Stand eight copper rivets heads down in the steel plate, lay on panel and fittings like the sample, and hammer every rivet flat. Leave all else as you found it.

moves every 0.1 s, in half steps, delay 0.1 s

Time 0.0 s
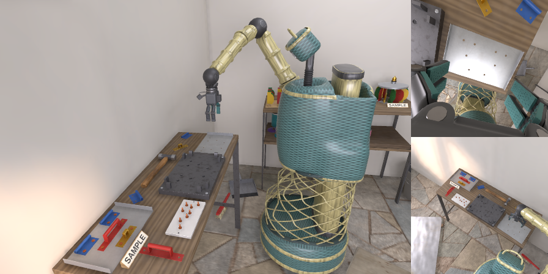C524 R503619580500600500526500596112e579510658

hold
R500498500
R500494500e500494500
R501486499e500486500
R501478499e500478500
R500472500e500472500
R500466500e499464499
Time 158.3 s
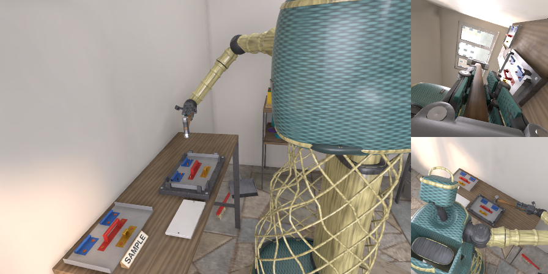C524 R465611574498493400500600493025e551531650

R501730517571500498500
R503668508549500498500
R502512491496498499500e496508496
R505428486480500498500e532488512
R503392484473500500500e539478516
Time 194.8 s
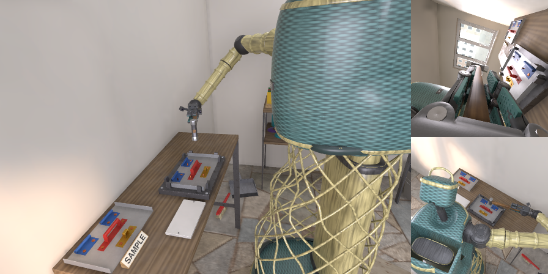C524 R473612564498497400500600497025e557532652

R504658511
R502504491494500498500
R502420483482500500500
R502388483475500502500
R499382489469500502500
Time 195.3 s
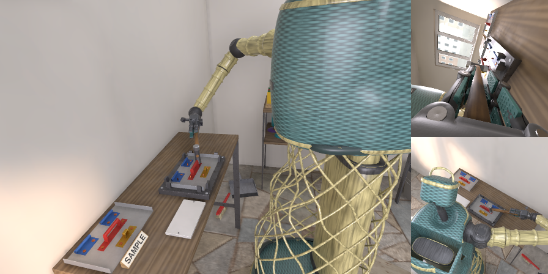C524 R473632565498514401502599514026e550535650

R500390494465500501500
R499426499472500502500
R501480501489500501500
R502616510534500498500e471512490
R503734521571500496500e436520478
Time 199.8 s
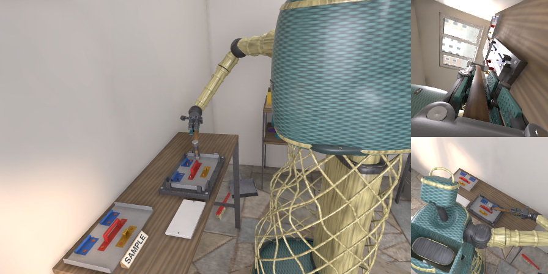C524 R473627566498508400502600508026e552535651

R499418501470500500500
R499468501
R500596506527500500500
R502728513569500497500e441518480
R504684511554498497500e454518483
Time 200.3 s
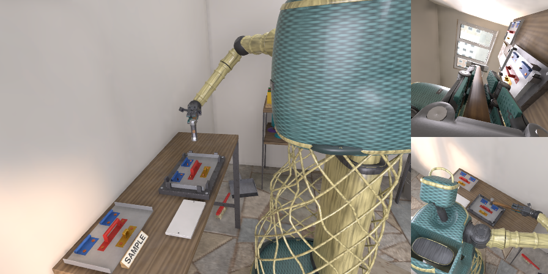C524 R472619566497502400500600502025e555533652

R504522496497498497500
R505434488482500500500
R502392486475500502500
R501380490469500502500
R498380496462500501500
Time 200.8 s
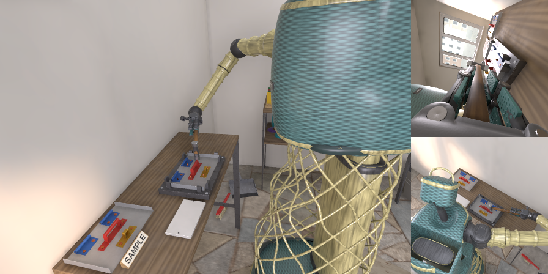C524 R473628566498508400502600508026e551535650

R499414499467500501500
R500458500
R500582506523500499500
R502722515569500497500e445518481
R504694511558500498500e449516482
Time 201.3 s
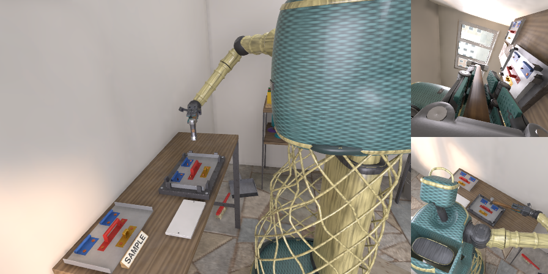C524 R472617566498501400501600501025e555533652

R501536496501500499500e488508495
R504472493497500500500e522488509
R505468491e523478510
R504492496514498502500e517484507
R500500497e512490505
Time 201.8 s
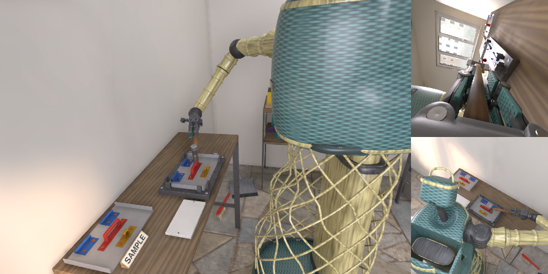C524 R473635566497514401502599514026e549536649

Re506494502
R501506501
hold
hold
R507476498499500501500
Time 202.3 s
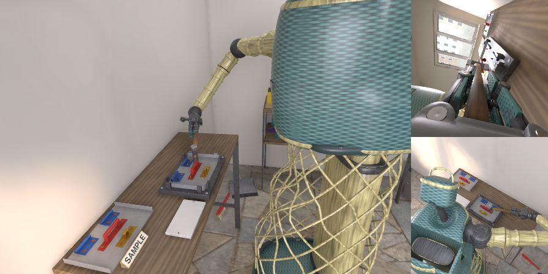C524 R472634566498516401502599516025e550536650

R520430496482500503500
R520386496463500502500
R513376498451500502500
R501410499463500499500
R496456499482500500500
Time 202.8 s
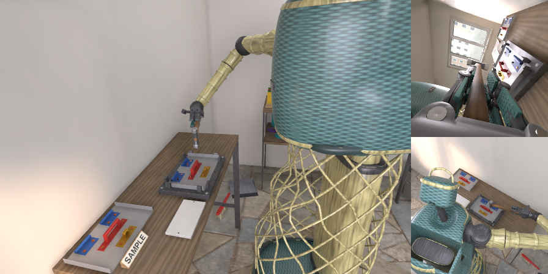C524 R476615566498498400500600498025e559533653

R500568503518500497500
R504708511562500496500
R504704511558498498500
R501558499508498499500
R504454490492500501500e530490511
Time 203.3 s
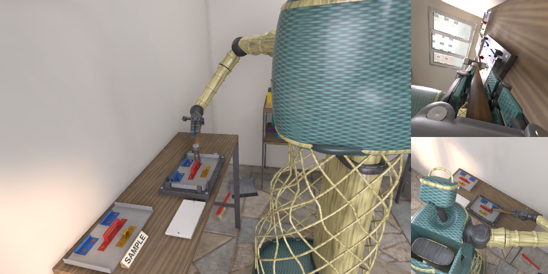C524 R475638567498519402501598519030e550536650

R505398486480500501500e545484516
R505382491472500502500
R496376496463500502500
R496406499467500501500
R499448501479500500500
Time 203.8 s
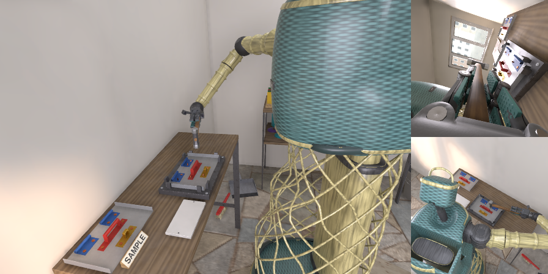C524 R476616566498498400501600498025e558534652

R503552505511500499500
R502694510561500498500
R502714510566500497500
R501572499514500499500e474520490
R504462490492502501500
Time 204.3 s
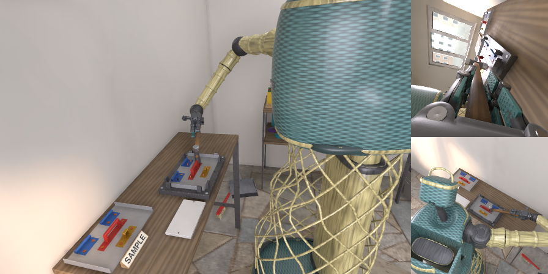C524 R475638567498521402501598521028e550535650

R505398486480500501500
R502380491470500500500
R497376495462500501500
R497398497465500501500
R500440500476500500500
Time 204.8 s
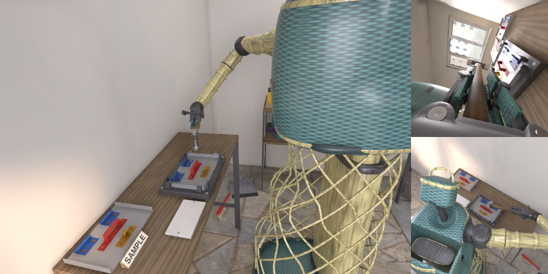C524 R475617566498500400501600500025e558533652

R502538504508500499500
R502684510555500498500e449518485
R502720513564500498500e438524480
R501592501518500497500e465520488
R505488488496500499500e509502502
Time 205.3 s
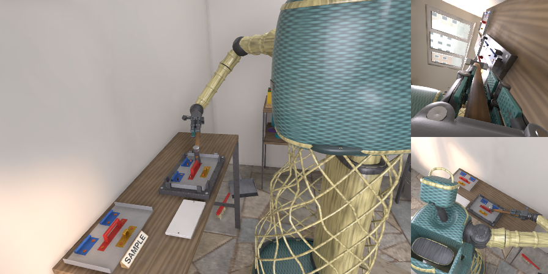C524 R475637568498521402500598521028e552535650

R505462488497500500500e520490507
Re512488505
hold
hold
R498448496482500500500
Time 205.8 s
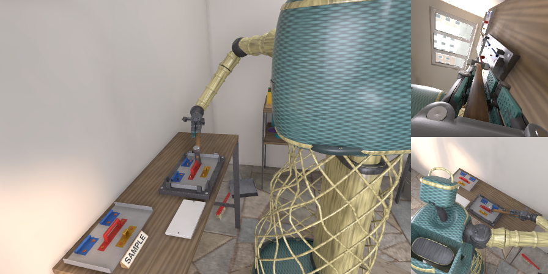C524 R476635566498519402501598519025e553535651

R495398490466502502500
R478382486460502502500
R459412483467500501500
R441442482479498500500
R438466485484500500500
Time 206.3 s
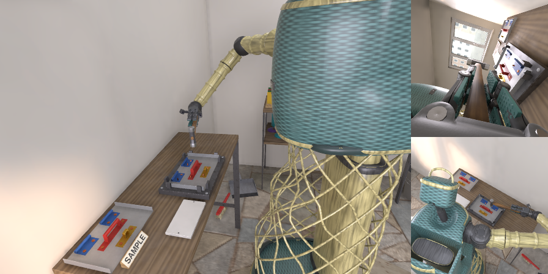C524 R471616564497499400500600499025e554534651

R465480491
R491506498497500500500
R505630510538498499500e467512486
R504734520571500496500e440524474
R501644511538500496500e462518482
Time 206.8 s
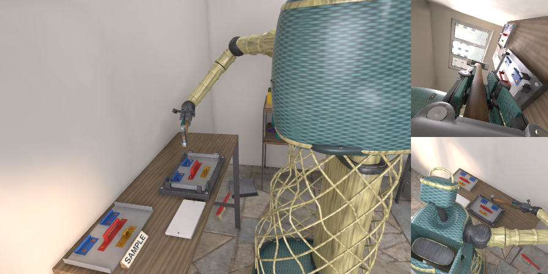C524 R463622563498510400500600510025e546534649

R504498493494500498500e504504501
R505418483483502501500e534480516
R503386484476500503500e538476518
R499378489469500502500e535482515
R497390495465500501500e528488511
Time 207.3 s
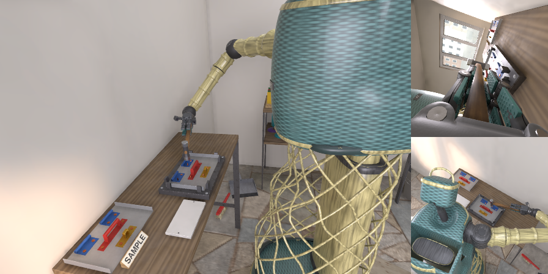C524 R463626563498508400501600508025e545536648

R499428499473500500500e516498506
R500490503492500501500
R502632513540500498500
R504734520572500497500
R502642510538498499500
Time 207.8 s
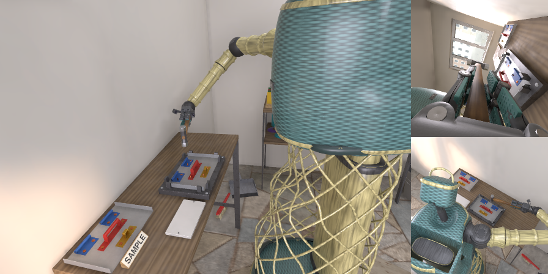C524 R463623564497509400501600509025e546534649

R504496493491500498500e503510500
R505418486480502498500e536486516
R506390484475500502500e538476518
R498378487468500503500e535484515
R497388495465500501500
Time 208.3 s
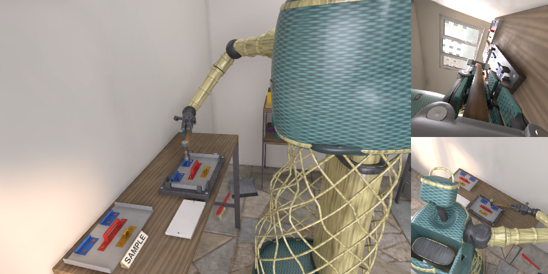C524 R463626563497508400501600508025e545536648

R500430500473500500500
R501492501492500501500
R502632510540500498500
R503734521572498497500
R501640511537498498500e462518482
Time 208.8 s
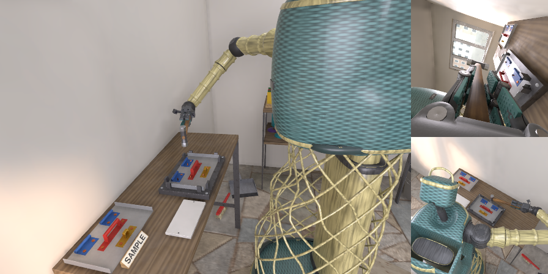C524 R463623563497509400501600509025e546534649

R502496491491500498500
R505418483479502500500
R503388484480500501500
R499378489475500502500
R498388493467500501500
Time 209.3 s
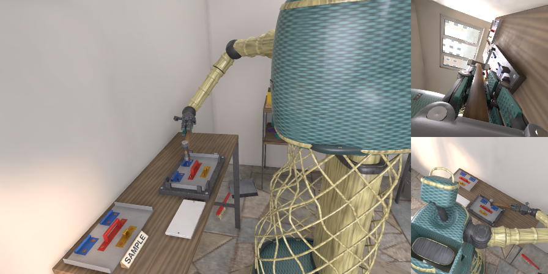C524 R463626563498509400501600509026e545536648

R500426497473500500500
R500488503492500501500
R502630513538500499500e467516486
R503734521572500497500e437524474
R502644510540500498500
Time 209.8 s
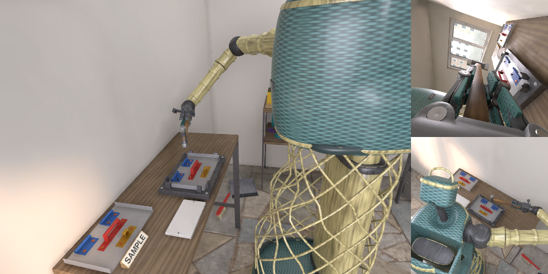C524 R463622564498511401501599511025e547533649

R504508493499500499500
R505464488497500500500
hold
R501498499
hold
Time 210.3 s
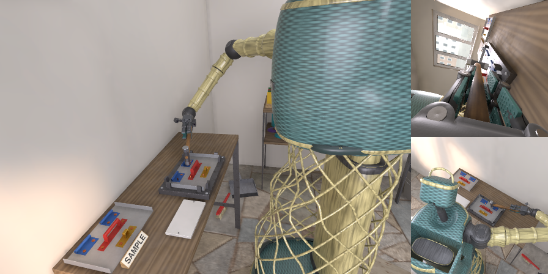C524 R463634564498517401501599517026e542537647

R500496500506500500500
R501458499492502501500
R501412496476502500500
R501378496459500501500
R503390497456500501500
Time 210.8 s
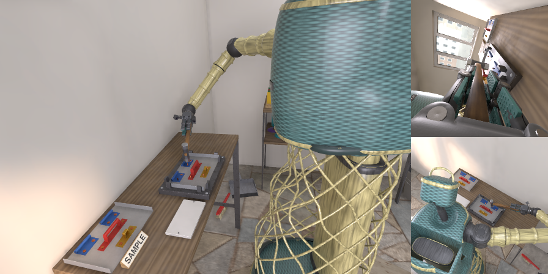C524 R463626563497514401501599513025e546534649

R499430499470500500500
R499490501492500501500
R502632510540500498500e467518486
R504736517572500497500e442524475
R503646508538500499500
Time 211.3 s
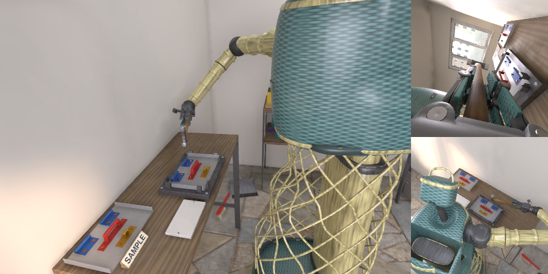C524 R463622564498510401501600510025e547534649

R504500493494500498500
R505418486482500500500
R502390486475500502500
R499380492469500502500
R498390496465500501500
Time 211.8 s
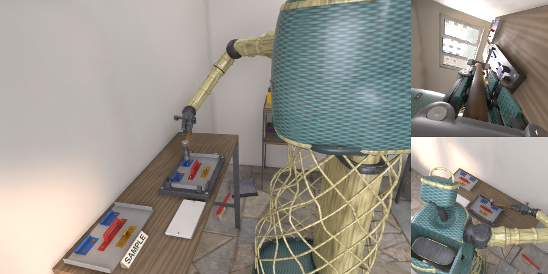C524 R463626564498508400501600508026e545536648

R500426500473500500500
R500490503493500499500
R502632510540500498500e471516488
R502736515572500497500e436526473
R503648508541500499500e458522481
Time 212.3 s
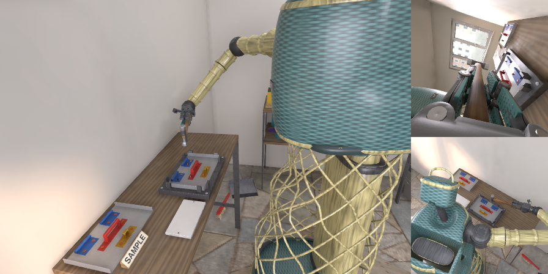C524 R463622564498509400501600509025e547534649

R502498494493500499500
R505420486480502501500
R503390484473500500500
R499380492467500501500
R498388496465500501500
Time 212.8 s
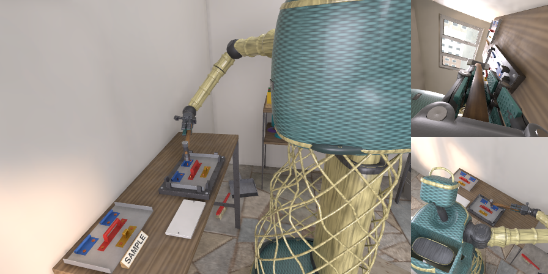C524 R463626564497508400501600508026e546536648

R500426500472500502500
R501488501492500501500
R502632510540500498500
R501736517572500497500e437520474
R502646510538498499500e458522481
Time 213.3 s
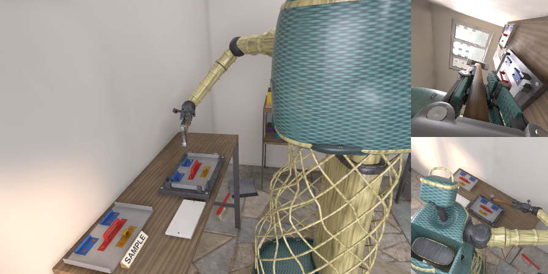C524 R463622564497509400501600509025e547534649

R504498493493500499500e504506501
R505418486480500498500e531486514
R503388484473500500500
R498380490467500501500
R498392496465500501500
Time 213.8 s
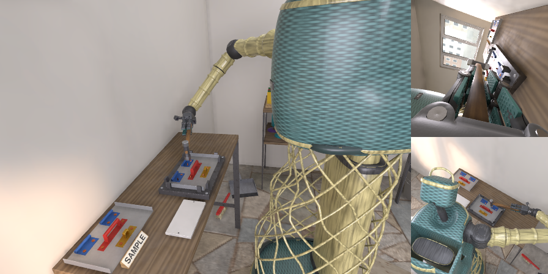C524 R463626564498508400501600508026e546536648

R500424500472500502500
R501488501492500501500
R502632510540500498500
R503736518572500497500e437518474
R501644508537500498500e462520482
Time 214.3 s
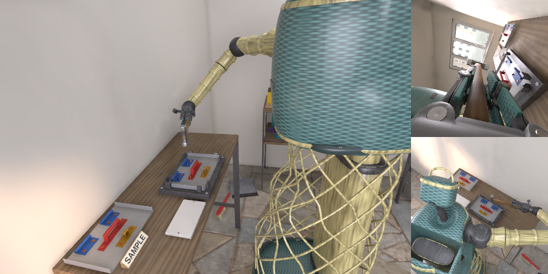C524 R463622564498509400501600509025e547534649

R502506494493500499500e503508500
R505464491494500500500e519488509
Re515484508
R501498499
hold
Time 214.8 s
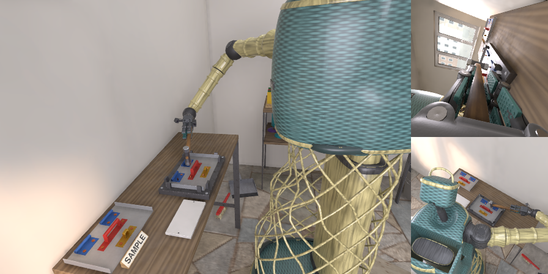C524 R463634564498516401501599516026e543538647

R500496500504500498500
R497458500490500499500
R495412503470500500500
R493378502453500501500
R499388501455502500500
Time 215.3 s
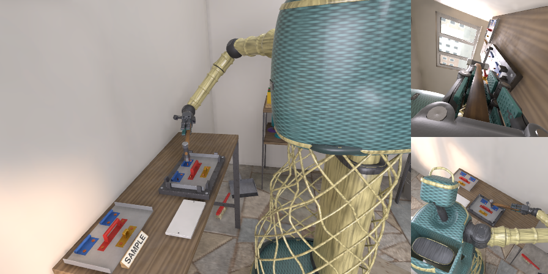C524 R462626565498510400501600510026e545536648

R499424501470502500500
R501488501492500501500
R502630504538498499500e471512488
R502736510572498497500e445522475
R503650505540500498500
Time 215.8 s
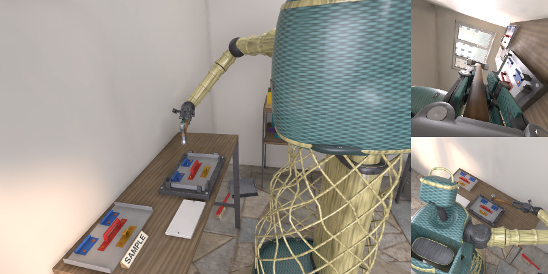C524 R462621566498505400500600505026e546535648

R502500491491500498500
R503420487479502500500
R504390490472502502500
R500374494463500502500
R499384499462500501500
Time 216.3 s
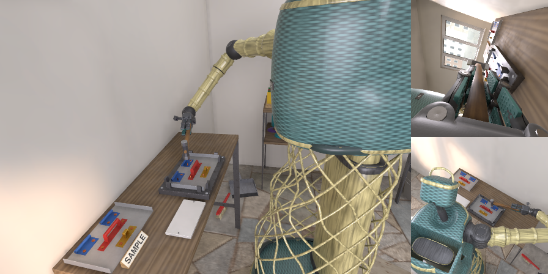C524 R462626565497506400501600506026e545537648

R499424501470500500500
R500490503492500501500
R502632504538498499500e475512489
R502736510572500497500e445520475
R503648505540500498500e462516482
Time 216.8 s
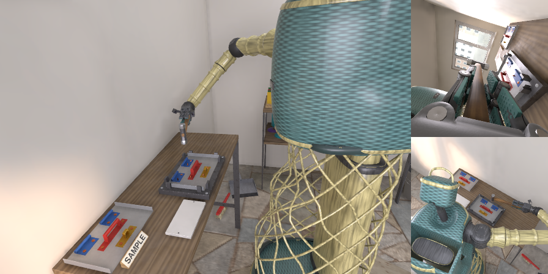C524 R462622565498506400500600506025e546535649

R502500494493500499500e499500499
R504420490479500500500e531486514
R502388489472500502500e536482516
R501376493465500501500e535484515
R499384499462500501500e528490511
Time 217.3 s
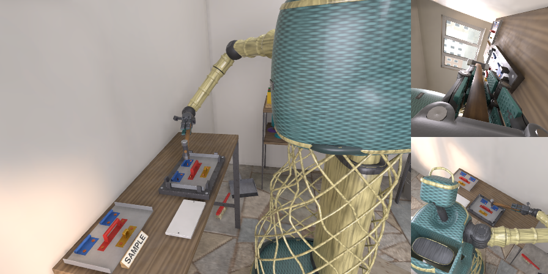C524 R462626565497506400501600506026e545537648

R500422503470500500500e516496506
R500490503490500499500e504502501
R500632506537500498500e471510488
R502736510572498497500e440518474
R502650504541498499500e456514480
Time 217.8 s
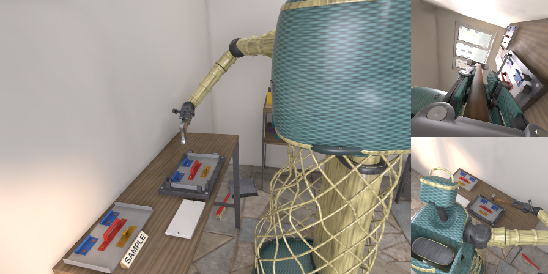C524 R462621566497505400501600505025e547536649

R502506494493500499500e497506497
R504468493493500499500e517490507
R504480496e515486508
Re509488505
hold
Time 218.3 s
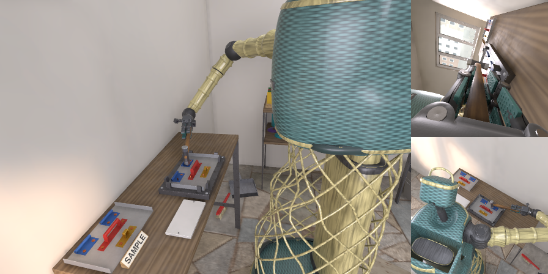C524 R462635565497514401501599514026e542539646

R500494500503500500500
R504454496489500501500
R507408493472500502500
R504374496455500503500
R504384498455500500500
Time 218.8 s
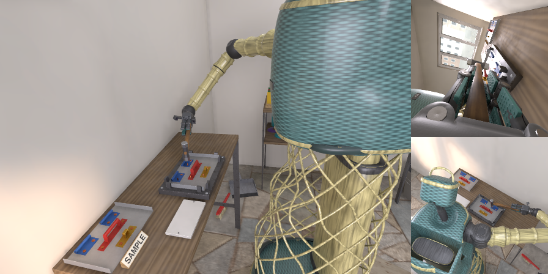C524 R462626565498509400501600509026e545536648

R499424501470500500500
R499488501492500501500
R502630504540500498500e477510490
R502734510572500497500e446520476
R503650505e462520482
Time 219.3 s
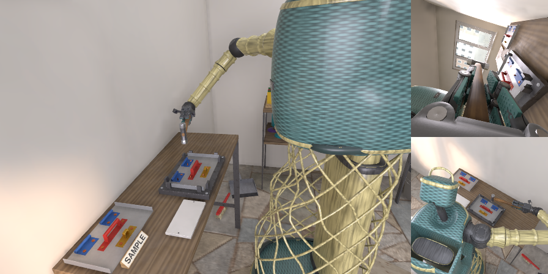C524 R463621565497505400501600505026e547535649

R502508494493500499500
R504464493492500501500
R504480496500500500500
hold
hold
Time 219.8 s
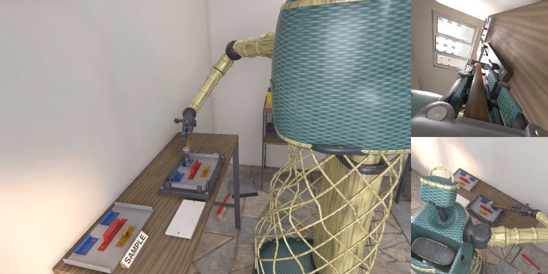C524 R463636565497517402501599517026e543538647

R500446497479500500500
R499398489465500501500
R492390466459500501500
R486420437467500501500
R471444403476500500500
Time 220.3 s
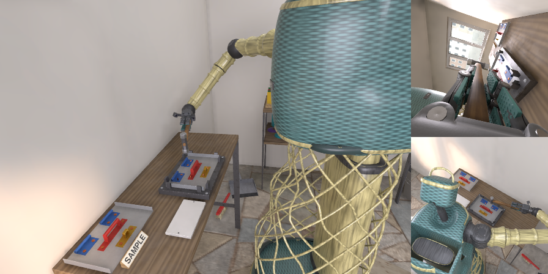C524 R462620563498501400501600501025e546536648

R464460380482498500500
R467472380486498501500e442514472
R473482401489498501500e449518473
R485486444489498501500e468514482
R495512482494496500500e482510490
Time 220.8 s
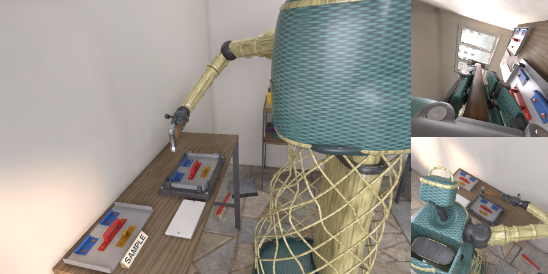C524 R454611536496492400500600492025e534538643

R500634506537498498500e466508481
R502736513572500497500e444508467
R502650507542500497500e460508476
R501498493491500498500e504508501
R504422490477500501500e532490521
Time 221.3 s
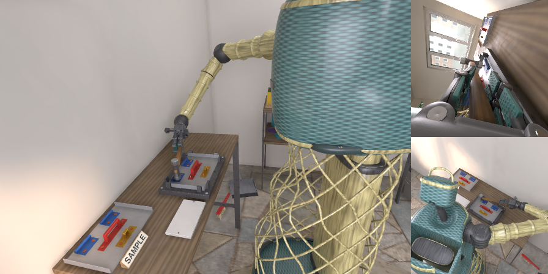C524 R453639534498519402501598519031e524541637

R504390490470500503500e534484522
R500374494463500502500e532484521
R499384499460500500500e534494519
R499422501469500499500e522502511
R500488503490500499500e506502502
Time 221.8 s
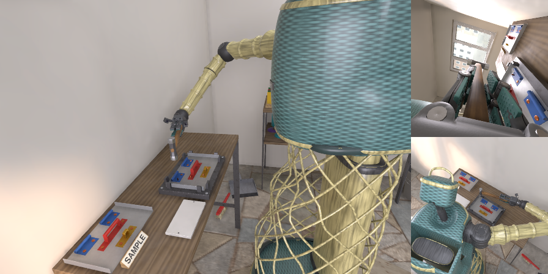C524 R453614533497494400501600494026e531539641

R500632506538498499500e474504485
R502738510574498498500e438506464
R502652504541500499500e460512476
R501498493491500498500e504508501
R504420490479500500500e531488519
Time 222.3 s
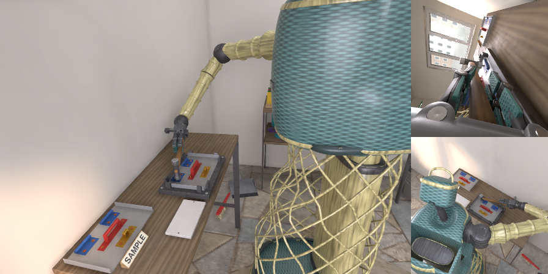C524 R453639534498519402501598519031e524542637

R502388489472500502500e534482522
R498374493463500502500e534482522
R500384497459500501500e534494519
R500422503469500499500e522502511
R502488504490500499500e506502502
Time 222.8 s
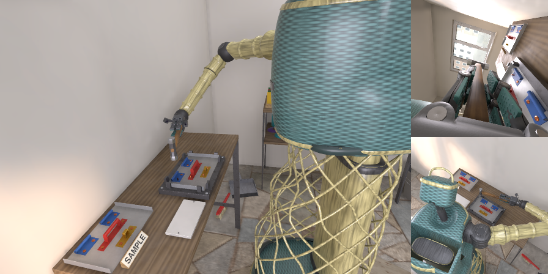C524 R453614533497493400501600493025e531540641

R500632506538498499500e474504485
R501736508574498498500e438506464
R500650506541500499500e460512476
R501500493491500498500e504508501
R504420490479502500500e532486521
